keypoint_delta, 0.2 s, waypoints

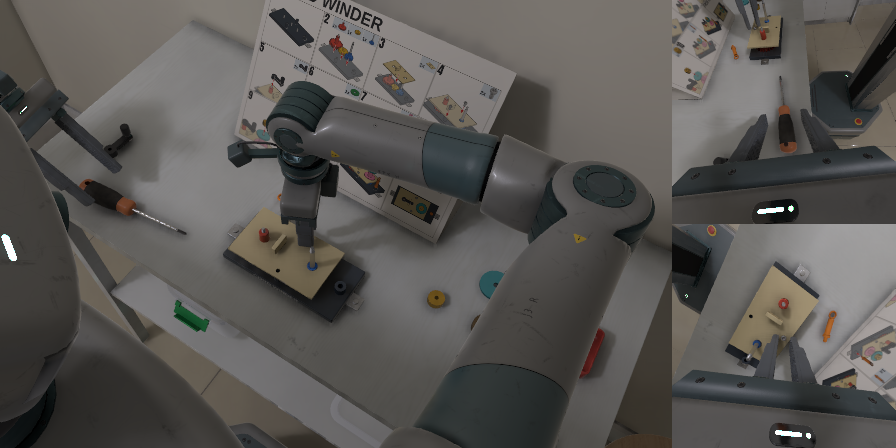R -24 796 485, 1 100 0, 12 0 99, 21. L -363 791 570, 63 72 -29, -42 0 -91, 62. Base. Camera 850, 2 85 53, 100 -3 0

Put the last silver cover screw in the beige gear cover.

R634470473563498526492498520 L500500500
